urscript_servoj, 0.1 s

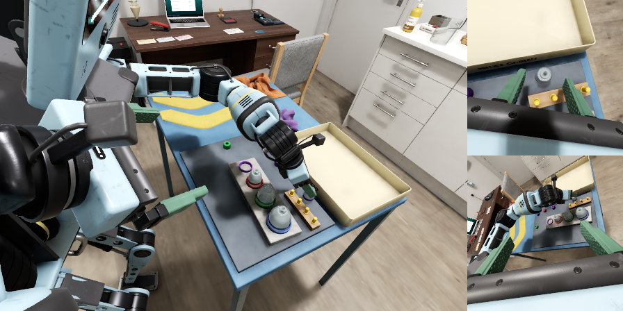R joints 121 57 -19 142 -73 88 74, 317 -166 420, 58 64 -50, 49 -77 -41, 110. L joints 113 17 -87 86 -130 77 69, 658 36 87, 59 -3 -81, -6 -100 0, 62. Torso joints 362. Base. Camera 356 -393 638, 12 70 -70, 99 -11 7
servoj([2.1134, 0.9876, -0.3331, 2.4788, -1.2701, 1.5288, 1.2968]) # right
rq_move(0) # right
servoj([1.9799, 0.2896, -1.5150, 1.4937, -2.2687, 1.3372, 1.2074]) # left
rq_move(111) # left
set_torso([0.362])
set_base([0.000, 0.000, 0.0000])

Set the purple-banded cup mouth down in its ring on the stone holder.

servoj([2.1124, 0.9877, -0.3332, 2.4786, -1.2707, 1.5287, 1.2960]) # right
servoj([1.9727, 0.2828, -1.5183, 1.4720, -2.2736, 1.3227, 1.1977]) # left
